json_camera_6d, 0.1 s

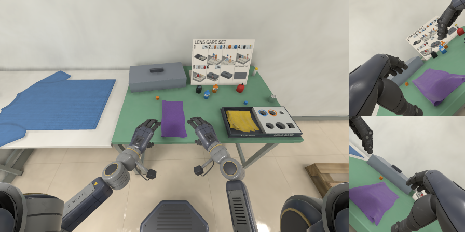R 88 73 629, -26 -1 96, -30 -95 -9, 88, tips 15 -5 124, 21 99 125, 4 98 125, -13 99 122, -27 97 106. L -89 82 620, 25 -2 97, -28 96 9, 88, tips 15 5 125, 21 -99 125, 4 -98 125, -13 -99 122, -27 -97 106. Base. Head 0 52. Camera 1499, 0 -62 -78
{"right": {"position": [0.088, 0.073, 0.629], "rotation": [-0.916, 0.318, -0.247, -0.303, -0.948, -0.095], "gripper": 0.088, "thumb": [0.015, -0.005, 0.124], "index": [0.021, 0.099, 0.125], "middle": [0.004, 0.098, 0.125], "ring": [-0.013, 0.099, 0.122], "little": [-0.027, 0.097, 0.106]}, "left": {"position": [-0.089, 0.082, 0.620], "rotation": [0.929, 0.292, -0.229, -0.278, 0.956, 0.092], "gripper": 0.088, "thumb": [0.015, 0.005, 0.125], "index": [0.021, -0.099, 0.125], "middle": [0.004, -0.098, 0.125], "ring": [-0.013, -0.099, 0.122], "little": [-0.027, -0.097, 0.106]}, "base": [0.000, 0.000, 0.000], "head": [0.000, 0.900]}

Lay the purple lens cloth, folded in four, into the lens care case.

{"right": {"position": [0.083, 0.089, 0.636], "rotation": [-0.912, 0.324, -0.250, -0.300, -0.945, -0.131], "gripper": 0.088, "thumb": [0.015, -0.005, 0.124], "index": [0.021, 0.098, 0.125], "middle": [0.004, 0.098, 0.125], "ring": [-0.013, 0.098, 0.122], "little": [-0.027, 0.098, 0.106]}, "left": {"position": [-0.087, 0.095, 0.629], "rotation": [0.927, 0.296, -0.230, -0.273, 0.954, 0.128], "gripper": 0.088, "thumb": [0.015, 0.005, 0.125], "index": [0.021, -0.098, 0.125], "middle": [0.004, -0.098, 0.125], "ring": [-0.013, -0.098, 0.122], "little": [-0.028, -0.099, 0.106]}, "base": [0.000, 0.000, 0.000], "head": [0.002, 0.898]}
